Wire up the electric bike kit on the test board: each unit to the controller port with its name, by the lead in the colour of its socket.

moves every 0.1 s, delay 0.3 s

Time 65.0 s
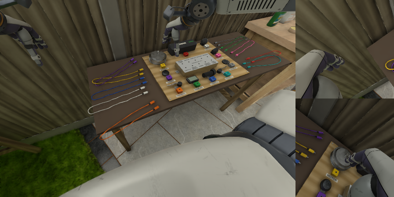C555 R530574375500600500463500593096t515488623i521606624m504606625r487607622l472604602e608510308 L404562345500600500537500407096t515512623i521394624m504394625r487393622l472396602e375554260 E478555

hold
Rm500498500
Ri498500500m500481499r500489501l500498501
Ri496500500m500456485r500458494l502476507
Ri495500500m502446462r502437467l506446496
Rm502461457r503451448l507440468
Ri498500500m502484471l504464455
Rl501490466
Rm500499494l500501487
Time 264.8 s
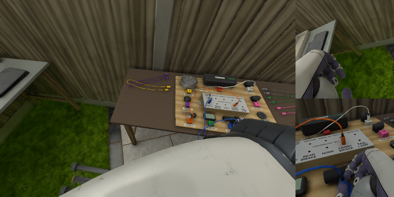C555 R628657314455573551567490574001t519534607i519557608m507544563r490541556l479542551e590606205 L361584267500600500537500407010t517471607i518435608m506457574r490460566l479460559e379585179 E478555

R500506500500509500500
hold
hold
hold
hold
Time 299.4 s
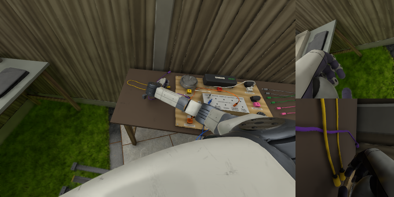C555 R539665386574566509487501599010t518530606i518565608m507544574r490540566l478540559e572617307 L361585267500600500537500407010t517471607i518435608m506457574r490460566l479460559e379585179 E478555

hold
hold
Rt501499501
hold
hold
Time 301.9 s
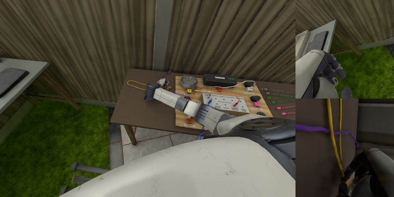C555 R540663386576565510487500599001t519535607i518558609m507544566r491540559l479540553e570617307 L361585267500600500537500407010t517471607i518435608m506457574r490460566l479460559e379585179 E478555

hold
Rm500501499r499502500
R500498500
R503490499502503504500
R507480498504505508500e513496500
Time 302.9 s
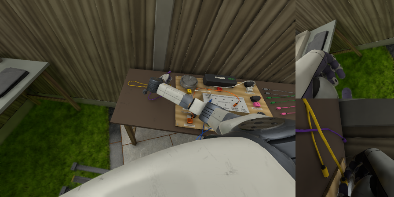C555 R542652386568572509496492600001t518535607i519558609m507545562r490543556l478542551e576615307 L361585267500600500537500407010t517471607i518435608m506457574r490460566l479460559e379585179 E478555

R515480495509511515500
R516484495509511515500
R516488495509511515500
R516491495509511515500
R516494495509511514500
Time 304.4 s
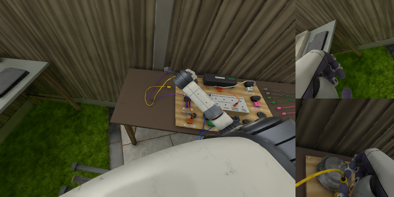C555 R562635379508595529564473572001t518535607i519558609m507545563r490543556l478542550e594619286 L361584267500600500537500407010t517471607i518435608m506457574r490460566l479460559e379585179 E478555

R516508495509511514500e501505474
R517510494509511515500e500505474
R517512494509510515500
R517515494510510515500
R518518494510511514500
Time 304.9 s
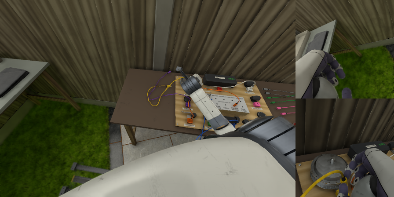C555 R570639377491589544582481554001t518535607i519558609m507545563r490543556l478542550e594623273 L361585267500600500537500407010t517471607i518435608m506457574r490460566l479460559e379585179 E478555

R518521494509510514500
R516520494507508512500
R512516496505506509500
R507509498503504504500
hold
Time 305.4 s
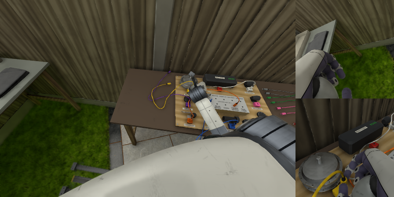C555 R578647375479577560593496537001t518535607i519558609m507545563r490543556l478542550e591626259 L361585267500600500537500407010t517471607i518435608m506457574r490460566l479460559e379585179 E478555

hold
hold
R497505508
R494510515501500500500e495502513
R494513516
R495513512
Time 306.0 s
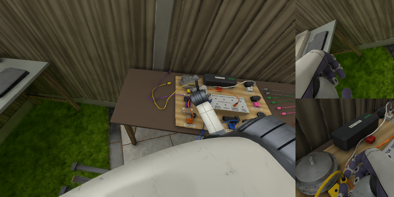C555 R581650374478574564594500533001t518535607i519558609m507545563r490543556l478542550e589627255 L361585267500600500537500407010t517471607i518435608m506457574r490460566l479460559e379585179 E478555

R498511506500500499500
R498509502
R500508500
R500506500
R500505500t502517490i503483489
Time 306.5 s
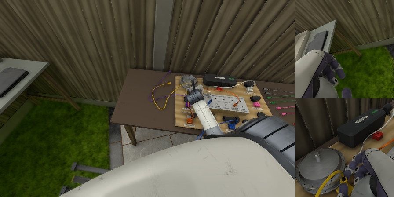C555 R578655380478573565594499533001t518535607i519558609m507545563r490543556l478542550e586629260 L361585267500600500537500407010t517471607i518435608m506457574r490460566l479460559e379585179 E478555

Rt502520487i503480486
Rt503523485i505478484
Rt503525482i506476481
Rt503528480i506474478
R499503500t504530477i507472476
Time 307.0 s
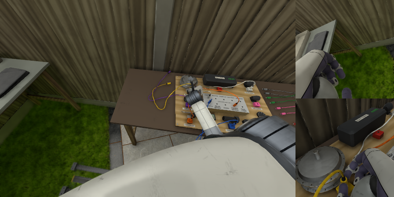C555 R578657380479573565594498533001t518535607i518558609m507545563r490543556l478542550e585629260 L361585267500600500537500407010t517471607i518435608m506457574r490460566l479460559e379585179 E478555

hold
hold
Ri507471475
hold
hold
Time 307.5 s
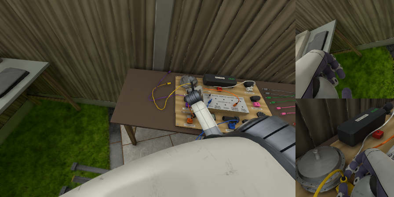C555 R578657380479573565594498533001t519536607i518559609m507545563r490543556l478542550e585629260 L361585267500600500537500407010t517471607i518435608m506457574r490460566l479460559e379585179 E478555

hold
R500504500500501500500
R500505500500502500500
R499506500500505499500
R499506500500508499500
R499506500499510500500
R499506500499512500500
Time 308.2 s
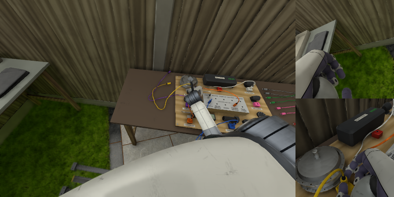C555 R578657380480573566595498531001t519536607i518559609m507545563r490543556l478542550e584629260 L361585267500600500537500407010t517471607i518435608m506457574r490460566l479460559e379585179 E478555

R499506500499513500500
R498506500500513500500e479505509
R499506501499511500500
R499506501
R500506501499503501500
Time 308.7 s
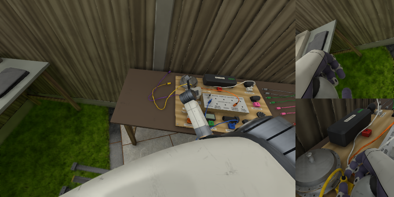C555 R578658380493573568599497514001t519536607i518559609m507545563r490543556l478542550e575632263 L361585267500600500537500407010t517471607i518435608m506457574r490460566l479460559e379585180 E478555

R500506500
hold
R500506500499499500500
R500506501499494500500
R501506501499486499500
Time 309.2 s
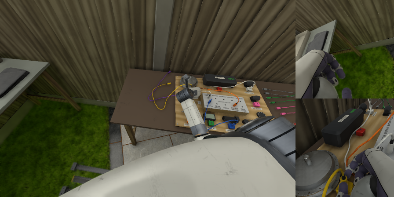C555 R578658380498573569600498506001t519537607i518559609m507545563r490543556l478542550e571633265 L361585267500600500537500407010t517471607i518435608m506457574r490460566l479460559e379585180 E478555

R502506501500481499500
R502506501500480500500
R501507500500489500500
R500508500499501499500
R499508500499510499500e482506505
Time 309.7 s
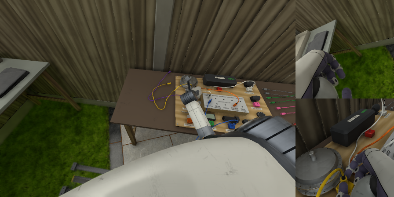C555 R578658380487573567597496524001t519537607i518560609m507545563r490543556l478542550e577632262 L361585267500600500537500407010t517471607i518435608m506457574r490460566l479460559e380585180 E478555

R498509501499514500500e477507508
R499510501499515500500
R499510500499514500500
R499510500499510500500
hold
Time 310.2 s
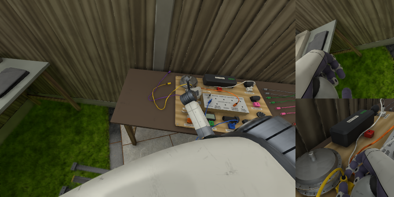C555 R578658380492572568598495517000t519537606i518560609m507545563r490543556l478542550e577632262 L361585267500600500537500407010t517471607i518435608m506457574r490460566l479460559e380585180 E478555

hold
hold
R501505501i507471477
R501502501t502523483i506474481m500500502r500499502l500499501
R502501501t500510494i503487492m500499506r500500504l501499503
R502501501t498497500i500500498m500497508r500498507l500499505
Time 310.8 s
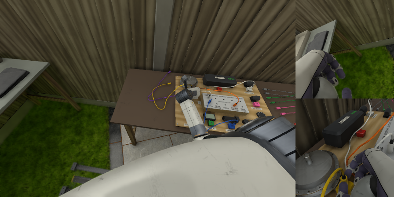C555 R578658380500572569600495506000t519537606i518560609m507545563r490543556l478542550e570633265 L361585267500600500537501407010t517471607i518435608m506457574r490460566l479460559e380585180 E478555

R502500501t498494501i498504499m500499508l501498507
R503499501t498494501m499500506r500499503
Ri498503500r500500502l501499504
Rt500499499r500500502l500500502
Rr500500502
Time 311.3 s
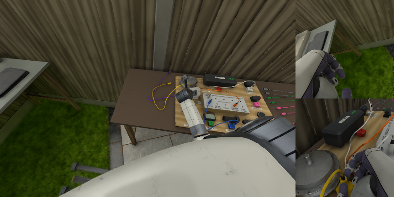C555 R578658380499573568600495506003t518534606i519560607m507543571r490541562l478540556e570633264 L361585267500600500537500407010t517471607i518435608m506457574r490460566l479460559e379585179 E478555

Rm500501500
Rt500501500i500499500r500499501
hold
R500500500t500505500i500495500
R499499501
R499499502t501500500i500495500
Rt500497500i500495500
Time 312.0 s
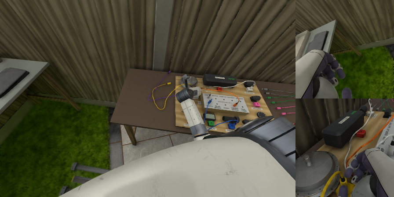C555 R579658380500573568600495506007t517531606i518563608m506544574r490540566l479539560e570633264 L361585267500600500537500407010t517471607i518435608m506457574r490460566l479460559e379585179 E478555

Rt501508496i502490495m500500499r500500499l500500499
Rt502518491i503485490m500500497r500500497l501500497
Rt502516493i503488492m500500497
Rt502515492i503486491m500500497r500500497l501501497
Rt502517490i503485490m500500497r500500497l501500497
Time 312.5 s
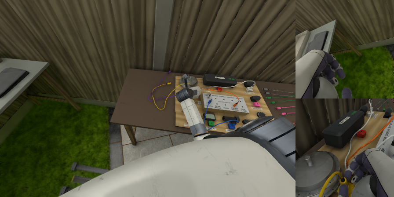C555 R579658381500573568600495506002t517533606i519557608m506544573r490540565l478539559e570633265 L361585267500600500537500407010t517471607i518435608m506457574r490460566l479460559e379585179 E478555

Rt502518489i504484489m500500497l500500498
Ri504483489m500500497r500500497l500500498
Rt502520488i504481487m500500497l500500498
R500501500500499501500t502521487m500500497r500501497l500501498
R501501500500493501500t503522486i505480485m500500497l500501498
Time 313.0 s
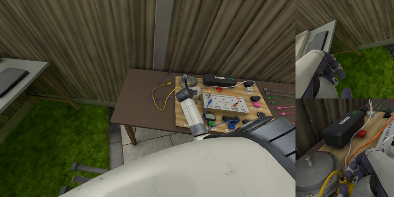C555 R579657381500573568600495506002t518534607i518557608m506544568r490540561l479539555e570633265 L361585267500600500537500407010t517471607i518435608m506457574r490460566l479460559e379585179 E478555

R502501500500485500500
R502501500500480500500t503523485i505479485m500501498r500501499l500501499
R501501501500481500500t503525482i506477482l500501499
R500503501500492501500t503528479i506475479r500501499e516495496
R499506500500504500500t504530476i507473477r499501499
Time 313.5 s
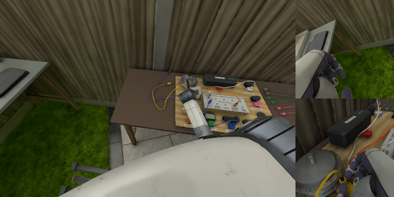C555 R579657381491573568598495519001t518534607i518557608m506544564r490541557l478541552e574633263 L361585267500600500537500407010t517471607i518435608m506457574r490460566l479460559e380585179 E478555

R498507500499512500500r499501499
R498509500499514500500
R499509500499515500500r500501500
R499509500499514500500
R499508501499510501500
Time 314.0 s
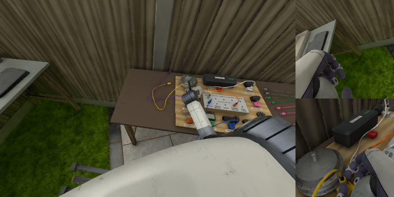C555 R579658381489573568598496521001t519535607i518558608m506545563r490542556l478541551e578631262 L361585267500600500537500407010t517471607i518435608m506457574r490460566l479460559e380585180 E478555

hold
hold
hold
hold
hold
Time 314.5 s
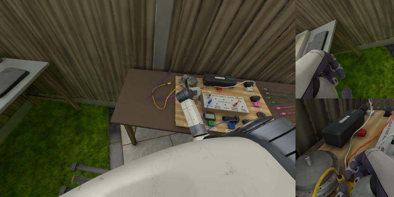C555 R579658381499573569600496506001t520536606i518558609m506545563r490543556l478541551e569634265 L361585267500600500537500407010t517471607i518435608m506457574r490460566l479460559e380585180 E478555

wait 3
R500505501t502528478
R501502501t501523484i505477482m500500502r500499501l500500501
R501501503t499509494i502490493m500499507r500498504l501497503
R501501505t498498500i500503498m500500508r500498508l501498505
R501500506t498495501i500505499m500500505r500499505
R501499505i499506500m500500502l500500503
R501499503t499496501m500500502r500500502
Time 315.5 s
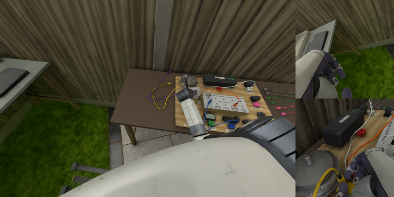C555 R579658381498573568600496506000t519535606i518558608m506544567r490541559l478540553e569634265 L361585267500600500537500407010t517471607i518435608m506457574r490460566l479460559e379585179 E478555

Rt500499500i500501501m500500502l500500502
Ri500499500m500500502r500500502
R500500500t500501499m500500502r500500502l501500502
hold
Rt500501500
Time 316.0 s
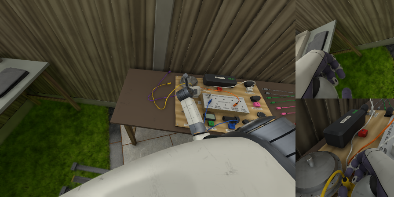C555 R579658382499573568600496506009t517530607i518564608m506544572r490541564l478539558e568633266 L361585267500600500537500407010t517471607i518435608m506457574r490460566l479460559e379585179 E478555

Rm500500501
hold
Rt500505500i500495500
R500499499
R500499498t500499500i501495500e504500499
hold
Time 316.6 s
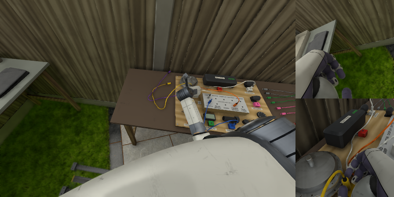C555 R579658382499573568600496506007t517531607i518563608m506544574r490541566l479539559e568633266 L361585267500600500537500407010t517471607i518435608m506457574r490460566l479460559e379585179 E478555

Rt501510494i502490494m500500499r500500499l500500499
Rt503523486i504481486m500500497r500500497l500500497
Rt505529480i506476480
Rt504528480m500500497r500500497l501501497
Rt502522486i504480486m500500497r500500497
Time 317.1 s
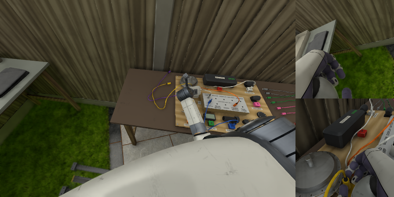C555 R579657381499573568600496506001t517534606i519557607m506544573r490541566l479539559e569633266 L361585267500600500537500407010t517471607i518435608m506457574r490460566l479460559e379585179 E478555

Rt501522485i504482487m500500498r500500497l501501498
Rt502523483i505480485m500500497r500500497l500500498
Rt502524481i505478482m500500497l500500498
Rt503525480m500500497r500501497l500500498
Ri506477481l500501498
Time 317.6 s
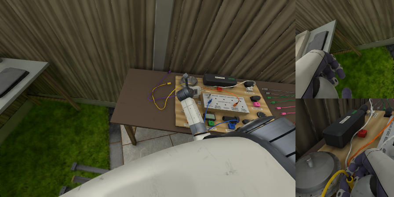C555 R579657382499573568600496506000t520541605i520551606m506544566r490541561l479540555e569633266 L361585267500600500537500407010t517471607i518435608m506457574r490460566l479460559e379585179 E478555

Ri506477480r500501498
R500500500500500499500t503526478i506476479l500501499
R500501498r499501499
R499502497500500498500t503527476i506475477m500501500
R500503497r500501499
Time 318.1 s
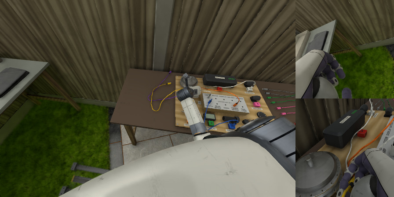C555 R579657382499573568600496506000t520542606i519550607m506544563r490542557l478541552e569633266 L361585267500600500537500407010t517471607i518435608m506457574r490460566l479460559e379585179 E478555

Rr500501499
hold
R500500500
hold
hold
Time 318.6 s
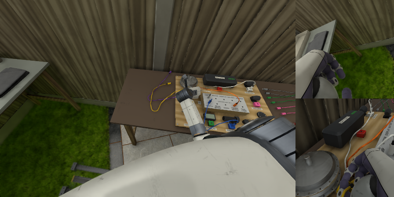C555 R579658381500573568600494506000t520542606i519551607m506545563r490543556l478541551e569633265 L361585267500600500537500407010t517471607i518435608m506457574r490460566l479460559e379585179 E478555

hold
hold
hold
hold
hold
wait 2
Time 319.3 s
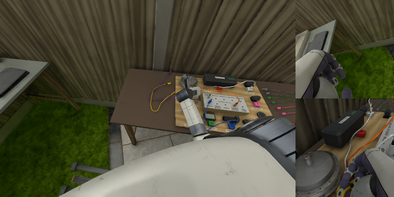C555 R579658381500573568600494506000t520542606i519551607m506545563r490543556l478541551e569633265 L361585267500600500537500407010t517471607i518435608m506457574r490460566l479460559e379585179 E478555

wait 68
R500491500
R499482500
R496476501
R490477503e499499508
R481483505e503498513
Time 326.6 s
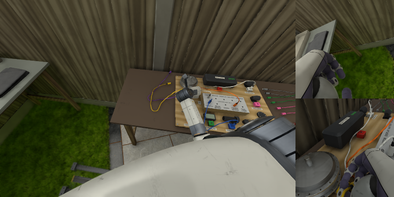C555 R579656380500573568600494506000t520542606i519551607m506545563r490543556l478541551e569633265 L361585267500600500537500407010t517471607i518435608m506457574r490460566l479460559e379585179 E478555

R473491507e501498516
R469497508e491500515
R467499508e490499516
R466500508e493497517
R468501507e491498516
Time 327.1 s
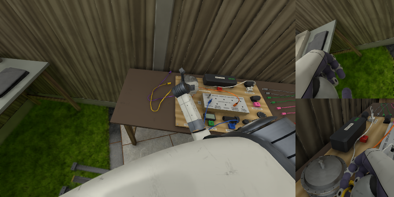C555 R571648383500573568600494506000t520542606i519551607m506545563r490543556l478541551e569633270 L361585267500600500537500407010t517471607i518435608m506457574r490460566l479460559e379585179 E478555

R470503507e486499513
R470506507e488499513
R471508506e493497515
R473510506e493497513
R474511506e492496514
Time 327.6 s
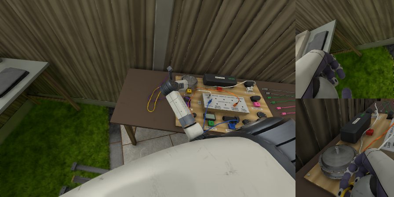C555 R555649386500573568600494506000t520542606i519551607m506545563r490543556l478541551e564632277 L361585267500600500537500407010t517471607i518435608m506457574r490460566l479460559e379585179 E478555

R474511505e493496514
R476510505e492496513
R479509504e493496512
R486507503e496497508
hold
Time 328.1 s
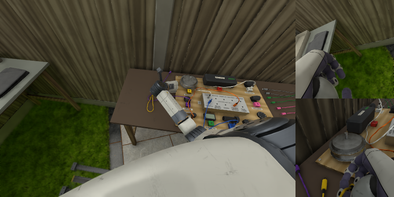C555 R542654389501573568600494506000t520542606i519551607m506545563r490543556l478541551e560631285 L361585267500600500537500407010t517471607i518435608m506457574r490460566l479460559e379585179 E478555

hold
hold
hold
hold
hold
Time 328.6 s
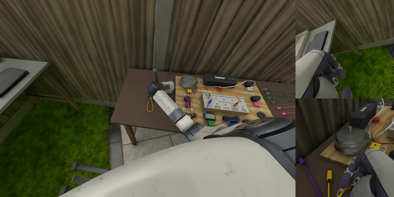C555 R537656390500573568600494506000t520542606i519551607m506545563r490543556l478541551e558629288 L361585267500600500537500407010t517471607i518435608m506457574r490460566l479460559e379585179 E478555

hold
hold
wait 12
R500508500
R500517500
R499522499
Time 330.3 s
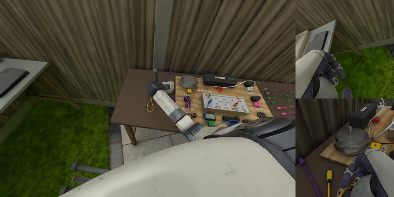C555 R537656390500573568600494506000t520542606i519551607m506545563r490543556l478541551e558629288 L361585267500600500537500407010t517471607i518435608m506457574r490460566l479460559e379585179 E478555

R497520499
R494516499
R492511499
R494506500
hold
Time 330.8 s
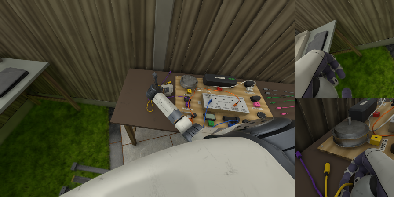C555 R536664390500573568600494506000t520542606i519551607m506545563r490543556l478541551e557630287 L361585267500600500537500407010t517471607i518435608m506457574r490460566l479460559e379585179 E478555

hold
hold
hold
hold
hold
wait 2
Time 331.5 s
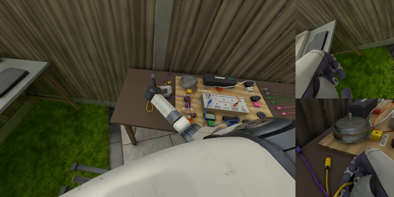C555 R535666390500574568600494506000t520542606i519551607m506546562r490543556l478541551e555630288 L361585267500600500537500407010t517471607i518435608m506457574r490460566l479460559e379585179 E478555

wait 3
Rt502524481i505478481m500499501r500500501
Rt499508493i501495493m500500502r500498503l500499501
Rt497486501i498518500m500497507r500499505l501498506
Rt496477501i497526501m500499510r500499505l501498507
Rt496473501i497523502m500499510r500499504
Rt497479499m500501507r500500502l500500503
Rt499486498r500500502
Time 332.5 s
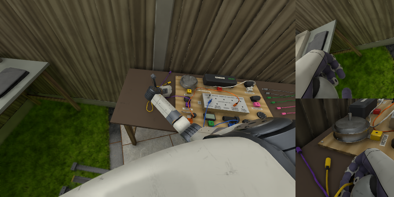C555 R535666390500574568600494506000t519541605i519554605m506544565r490541559l478540553e555630288 L361585267500600500537500407010t517471607i518435608m506457574r490460566l479460559e379585179 E478555

Rt501498499r500500502
Rt502503499m500500499r500500502
Rt501504499
Rt500502499r500499501
hold
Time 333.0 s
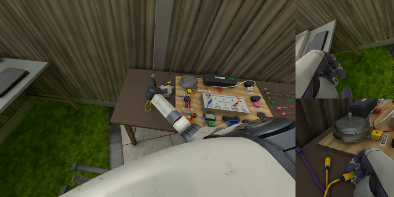C555 R535666390500573568600494506034t515512608i516577607m506544576r490541564l479539559e555630287 L361585267500600500537500407010t517471607i518435608m506457574r490460566l479460559e379585179 E478555

hold
hold
R500499496
R500497489
R499496483e510503490
R499496481e512503491
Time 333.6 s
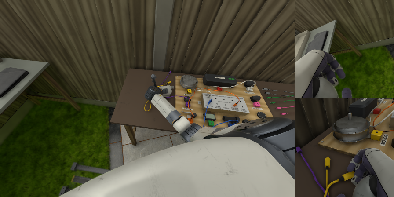C555 R535666390500573568600494506029t516516607i516577607m507544575r490540566l479539559e555630287 L361585267500600500537500407010t517471607i518435608m506457574r490460566l479460559e379585179 E478555

R499493482e511502491
R499489483
R499480488499499499500
R500473494498497498500
R501474500495494495500
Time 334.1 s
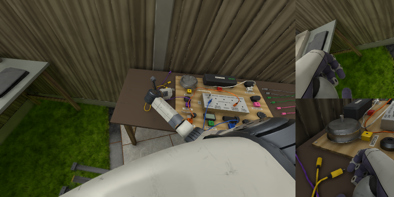C555 R534663382500573568600494506029t516516607i516577607m507544575r490540566l479539559e559631283 L361585267500600500537500407010t517471607i518435608m506457574r490460566l479460559e379585179 E478555

R502484503491491492500
R502493504489488490500
R502498504489487490500
R501500504489487490500e514494512
R501499504488487490500
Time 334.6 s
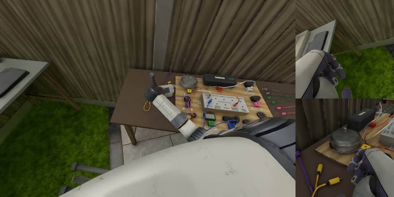C555 R534654380500579561598487516029t516516607i516577607m507544575r490540566l479539559e562631283 L361585267500600500537500407010t517471607i518435608m506457574r490460566l479460559e379585179 E478555

R501499504488486490500
R501500504488486490500
R501500504489487490500
R501499504488487490500
R501500503488487489500
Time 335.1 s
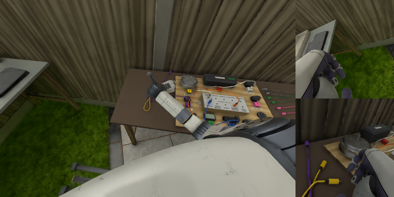C555 R535654381502589545588477541029t516516607i516577607m507544575r490540566l479539559e568628289 L361585267500600500537500407010t517471607i518435608m506457574r490460566l479460559e379585179 E478555

R501500504488487489500
R501500504489487490500
R501500504489487490500
R501500503488487490500
R500500503488487490500e507490514
